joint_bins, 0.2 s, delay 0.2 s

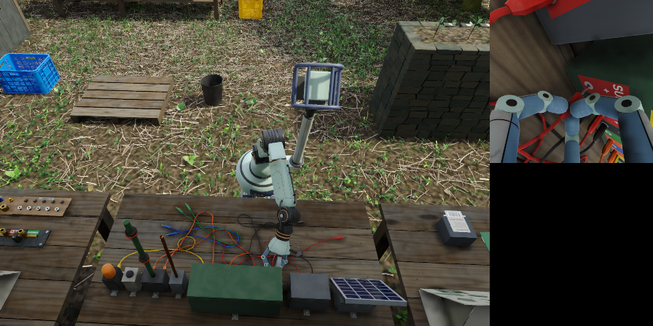R joints -11 16 87 -43 33 99, 676 35 42, 62 -23 -75, 33 -79 51, 7, tips 0 -13 133, 7 3 129, -11 8 133. Torso joints 26. Base. Camera 1264 -62 1359, -67 -2 -74, -3 100 0

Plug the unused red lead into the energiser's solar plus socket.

128 131 124 130 129 126 0 128 128 128 128 128 128 128 128 128 128 128 128 128
